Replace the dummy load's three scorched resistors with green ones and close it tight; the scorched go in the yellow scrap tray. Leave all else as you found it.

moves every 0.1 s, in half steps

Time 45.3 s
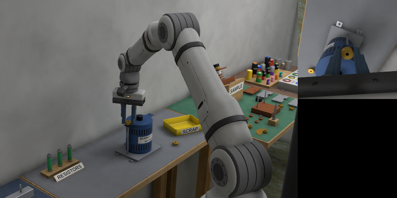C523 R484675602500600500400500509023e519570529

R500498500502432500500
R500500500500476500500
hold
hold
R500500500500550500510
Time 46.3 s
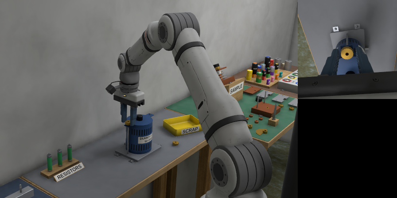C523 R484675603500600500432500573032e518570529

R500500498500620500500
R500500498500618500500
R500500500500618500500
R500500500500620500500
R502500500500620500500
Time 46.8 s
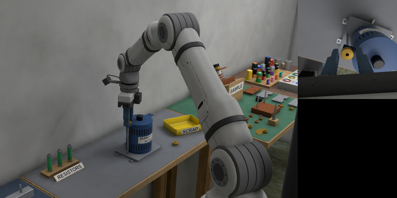C523 R483675602500600500537500593032e518570529

R502498500500618500500
R500498500500618500500
R500500500500618500500
R500500500500620502500
R500500500500620502500
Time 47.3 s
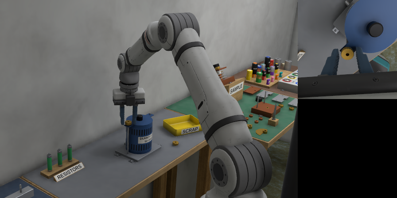C523 R484675602500600500598500519032e518570529

R500500500500618500500
R500500500500618500500
R500500500500618500500
R500498500500620500500
R500500500500620500500
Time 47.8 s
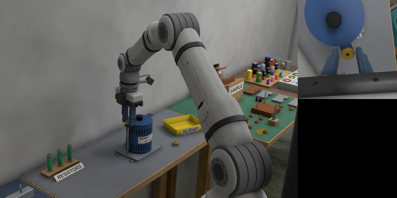C523 R484675603500600500560500420032e518570529

R500500498500618500500
R502500498500618500500
R500498500500618500500
R500498500500620500500
R500500500502610500484
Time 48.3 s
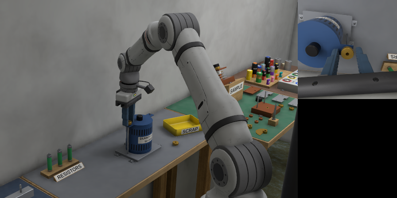C523 R484675602500600500454500411032e518570529

R500500500502566500500
R500500500500512500500
R500500500500450500500
R500500500500404500500
R500500500500386500500
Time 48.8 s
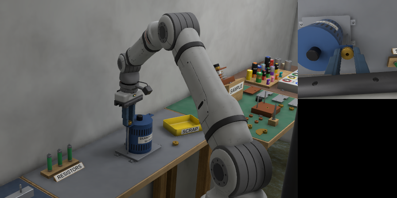C523 R484675602500600500442500419024e518570529

R500500500500382500500
R500500500500380500490
R500500500500382500500
R500500500500382500500
R500500500500382500500
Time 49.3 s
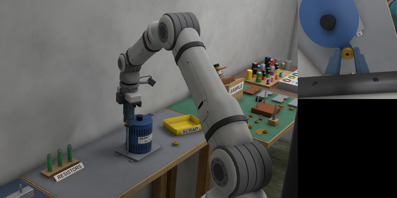C523 R484675602500600500556500417024e519570529

R500500500500382500500
R500500500500382500500
R500500500500380498500
R500500500500380498500
R500500500500382500500
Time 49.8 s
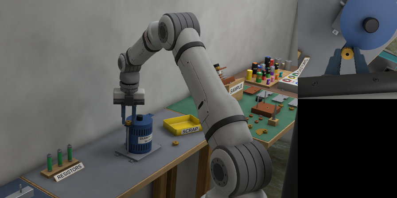C523 R484675602500600500600500504024e519570529

R500500500500382500500
R500500500500382500500
R500500500500382500500
R500500500500382500500
R500500500502382500500
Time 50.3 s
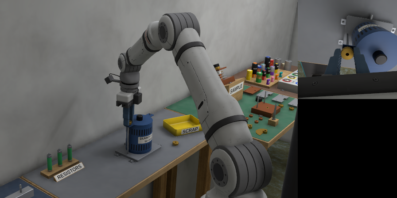C523 R484675602500600500531501595024e519570529

R500500500502382500500
R500500500502380500500
R500500500500380500500
R500500500500382500500
R500500500502382500500
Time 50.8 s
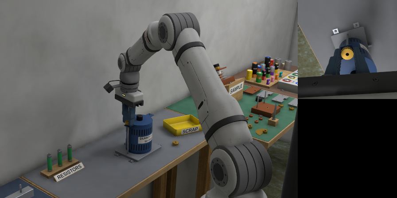C523 R484675602500600499436500577024e519570529

R500500500502382500500
R500500500500382500500
R500500500500390500500
R500500500500430500500
hold
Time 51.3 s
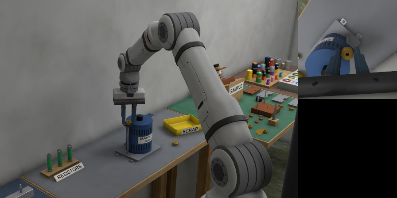C523 R484675602500600500402500480024e518570529

hold
R500500500500500500500
R500500500500508500510
R500500500500550500508
R500500500500594500500
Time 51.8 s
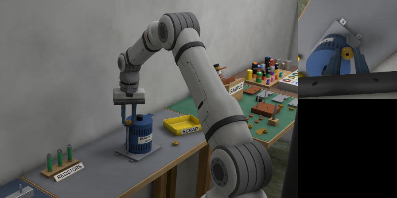C523 R484675602500600500401500486024e518570529

R500500500500614500500
R500498500500618500500
R500498500500620500500
R500500500500620500500
R500500500500618500500
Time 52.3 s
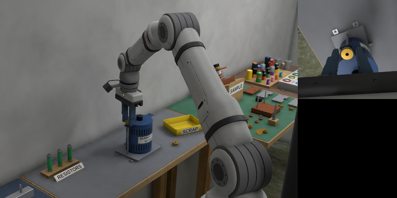C523 R484675602500600500450500587032e518570529

R500500500500618500500
R500500500500620500500
R500500500500620500500
R500500500500618500500
R502498500500618500500
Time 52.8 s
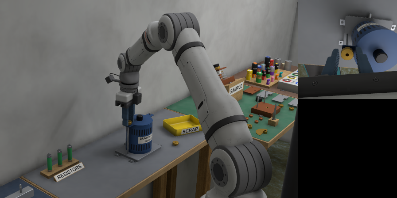C523 R483675603500600500556500583032e518570529

R502498500500618500500
R500500500500620500500
R500500500500620500500
R500500498500618500500
R500500498500618500500
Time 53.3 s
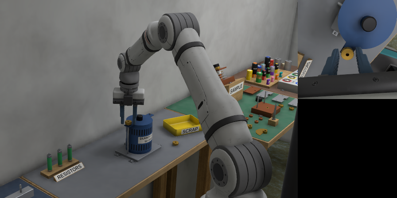C523 R484675603500600500600500496032e518570529

R500500500500618502500
R500500500500618502500
R500498500500620500500
R500498500500620500500
R500500500500618500500
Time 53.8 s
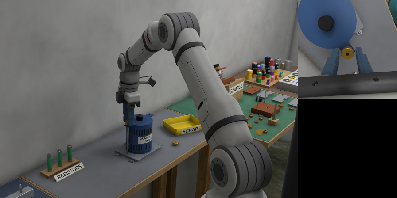C523 R483675602500600500540500408032e518570529

R502500500500618500500
R500500500500620500500
R500500500500620500500
R500500500500610500484
R500498500500566500500
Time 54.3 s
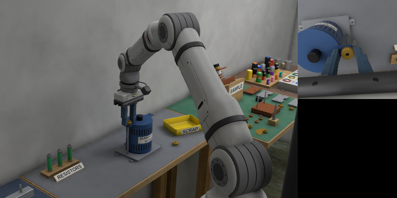C523 R484675602500600500435500424032e519570529

R500498500500512500500
R500498500500450500500
R500498500500404500500
R500498500500384500500
R500498500500382500500
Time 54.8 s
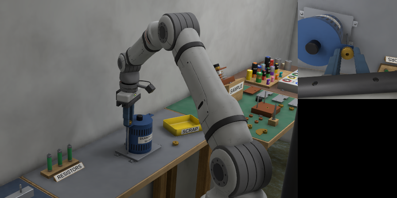C523 R484675602500600500471500404024e518570529

R500498500500382500500
R500498500500382500500
R500498500500382500500
R500496500500382500500
R500496500500380500500
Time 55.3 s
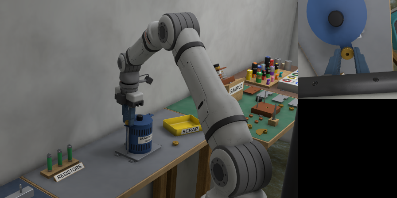C523 R484675602500600500573500432024e518570529

R500496500500380500500
R500496500500382500500
R500496500500382500500
R500496500500382500500
R500496500500382500500
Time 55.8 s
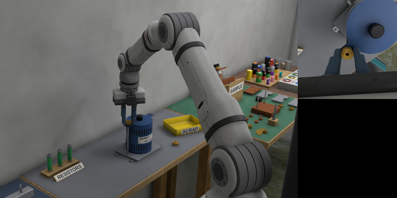C523 R484675602500600500593500536024e519570529

R500496500500382500500
R500496500500382500500
R500494500500382500500
R500494500500380500500
R500494500500380500500
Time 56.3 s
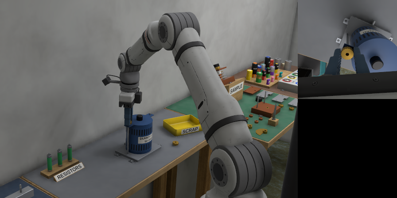C523 R484675602500600500520500598024e519569529

R500494500500382500500
R500494500500382500500
R500494500500382500500
R500494500500382500500
R500494500500382500500
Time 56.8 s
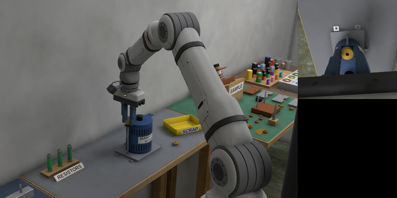C523 R484675602500600500421500561024e519570529

R500494500500382500500
R500492500500390500500
R500492500500430500500
hold
R500492500502496500500
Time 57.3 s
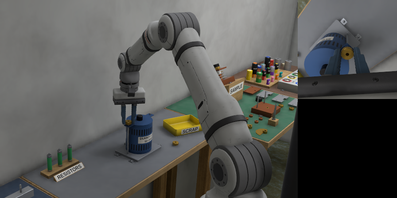C523 R484675602500600500402500479024e519570529

hold
hold
R500498498500500500500
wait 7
R500498500500508500510
R500496500500550500508
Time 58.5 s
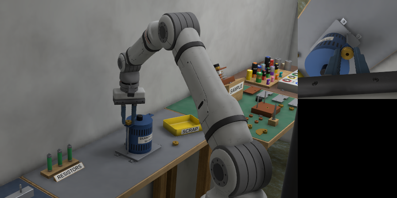C523 R484675602500600500401500486025e519570529

R500494500500594500500
R500496500500614500500
R502500500500620500500
R502500498500620500500
R500500498500618500500
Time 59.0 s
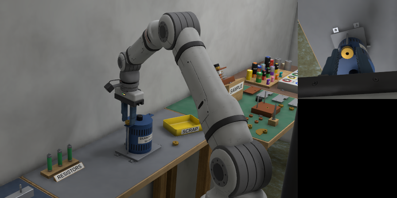C523 R484674602500600500441500580032e519569529

R500500500500618500500
R500502500500620500500
R500500500500620500500
R500500500500618500500
R500500500500618500500
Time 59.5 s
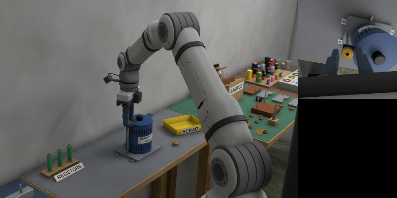C523 R483674602500600500547500589032e518569529

R502500500500618500500
R502500500500620500500
R500500500500620502500
R500500500500618502500
R500500500500618500500
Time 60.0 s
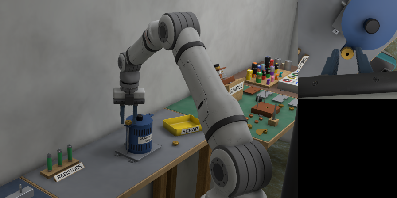C523 R484674602500600500600500497032e519569529

R500500500500620500500
R500500500500620500500
R500500500500618500500
R500500500500618500500
R500500498500618500500
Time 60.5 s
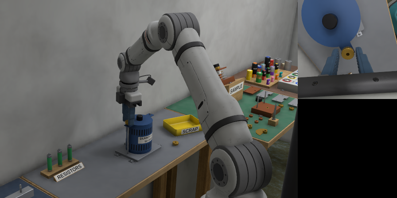C523 R484674603500600500550500414032e518570529

R500500498500618502500
R500500500500620502500
R502500502500620500500
R500500500500618500500
R500500500500610500484
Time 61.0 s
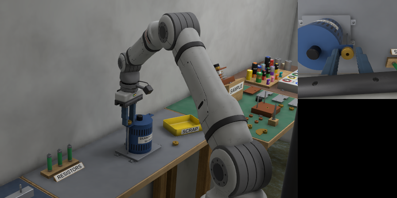C523 R484675602500600500436500423032e519570529

R500498500500566500500
R500498500500512500500
R500500500500450500500
R500498500500404500500
R500498500500386500500
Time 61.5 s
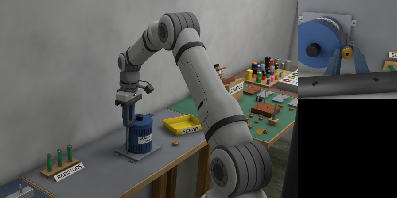C523 R483675602500600500460500408023e519570529

R500498500502382500500
R500498500502380500490
R500498500500382500500
R500498500500382500500
R500498500500382500500
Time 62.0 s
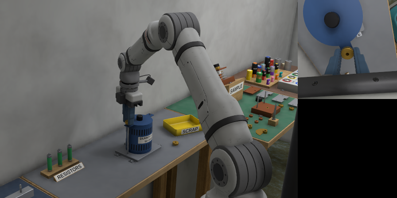C523 R483675602500600500556500417023e519570529

R500498500500382500500
R500498500500382500500
R500496502500380500500
R500496502500380500500
R500496502502382500500
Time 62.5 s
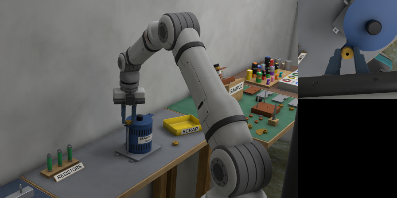C523 R484674602500600499597500525023e519570529

R500496502502382500500
R500496502500382500500
R500496502500382500500
R500496500502382500500
R500496500500382500500
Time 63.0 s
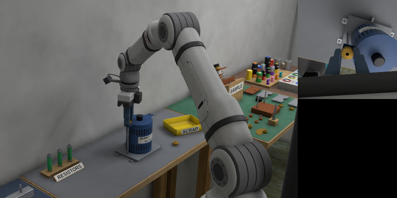C523 R484674602500600500520500598023e519569529

R500496500500382500500
R500494500500380500500
R500494500500380500500
R500494500500382500500
R500494500500382500500
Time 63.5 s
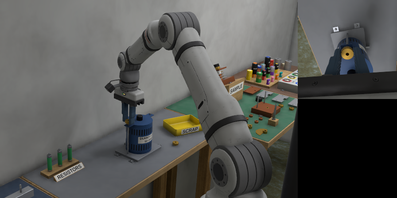C523 R484674603500600500421500561023e519569529

R500498500500382500500
R500500500500382500500
R500500498500390500500
R500500498500430500500
hold
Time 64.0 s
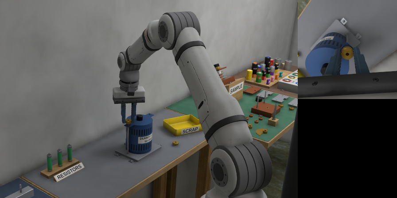C523 R483674602500600500402500479023e519569528

hold
hold
R502482500500506500500
R502468498500514500500
R504470485500538500500
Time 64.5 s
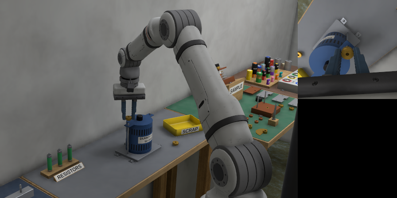C523 R484669602500600500401500487023e519567527

R506484473500564500500
R511498460500584500500
R514510452500598500500
R515518448500604500500
R515520448500604500500
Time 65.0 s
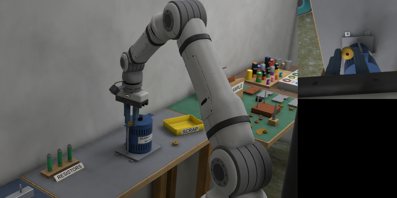C523 R486671591500600500420500559023e521560521

R515520448500604500500
R513522448500606500500
R512540454498606500500
R509566462498604500500
R507596475500598500500
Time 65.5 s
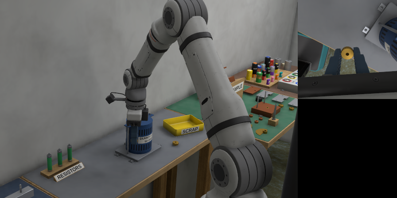C523 R490684578500600500515500599023e521558518

R504612485500590500500
R501606494500572500500
R500588498500554500500
R500560500502532502500
R500536500502514502512
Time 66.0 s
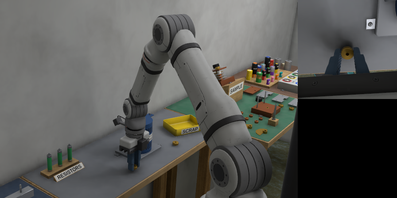C523 R490707576500600500562500579023e515571528

R502516500
R500504500
hold
hold
hold
R500476500
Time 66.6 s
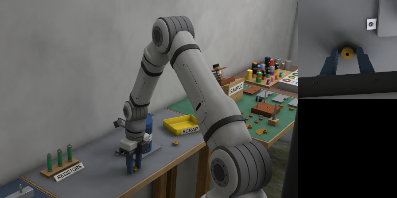C523 R490709576500600500562500578035e515572529

R500450502
R501422508500500500497
R503406520
R504404548
R508410572
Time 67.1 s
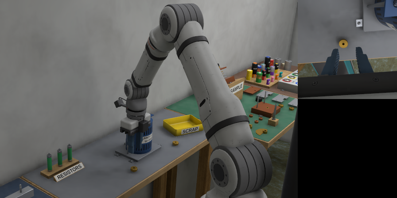C523 R491688582500600500562500578032e520562523

R507414586
R508414588
R507416586
R507420584
R506432574
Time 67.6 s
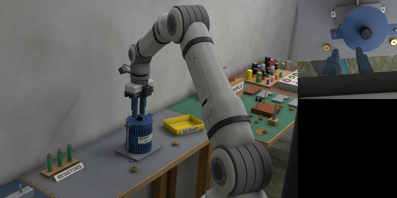C523 R493665605500600500562500578032e524565527

R504450562
R503490540
R503532524
R501562510
R498574502
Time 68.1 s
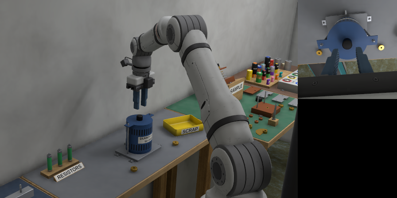C523 R494666615500600500562500578032e524573534

R498562500
R500542500500500500468
R502520500
hold
hold
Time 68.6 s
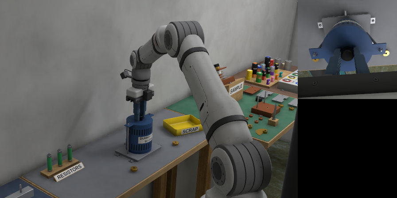C523 R494676615500600500562500578024e523577536

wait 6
R500498498
hold
hold
hold
R500480500
R500460500
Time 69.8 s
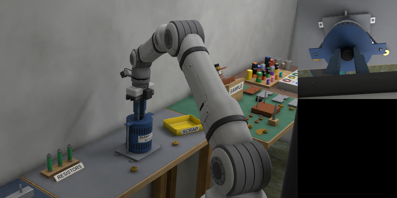C523 R494673615500600500562500578023e523576536

R500432500
R502410498
R500392500
R500386500
R500384500
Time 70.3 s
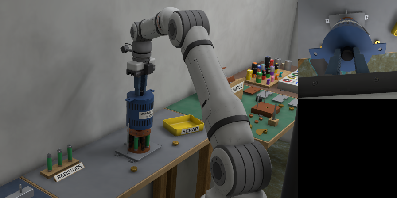C523 R494647615500600500562500578023e525568530

R500384498
R497388490
R489402479
R478442458
R468486442
